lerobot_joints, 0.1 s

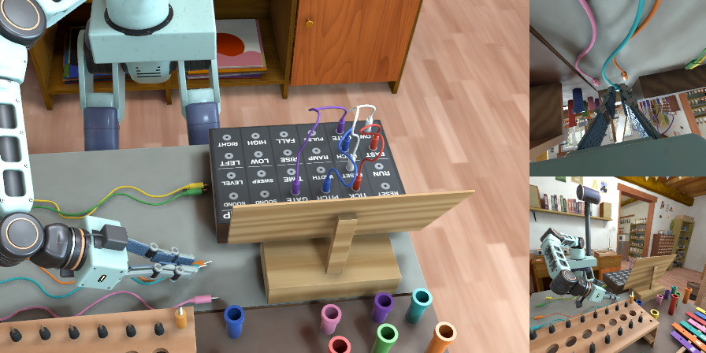R joints 34 78 49 55 4 77 68, 632 73 48, -13 82 -56, -98 -17 -2, 11. Torso joints 264. Base. Camera 1192 105 933, -64 11 -76, 11 99 5
{"j1.pos": 34.0, "j2.pos": 78.1, "j3.pos": 48.9, "j4.pos": 55.2, "j5.pos": 4.2, "j6.pos": 76.9, "j7.pos": 67.8, "grip.pos": 8, "t1.pos": 263.5, "forward.pos": 0.0, "left.pos": 0.0, "turn_left.pos": 0.0}

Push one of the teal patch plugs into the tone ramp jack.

{"j1.pos": 37.9, "j2.pos": 68.2, "j3.pos": 49.7, "j4.pos": 68.4, "j5.pos": 0.9, "j6.pos": 71.7, "j7.pos": 66.9, "grip.pos": 0, "t1.pos": 263.9, "forward.pos": -0.2, "left.pos": -0.2, "turn_left.pos": 0.0}
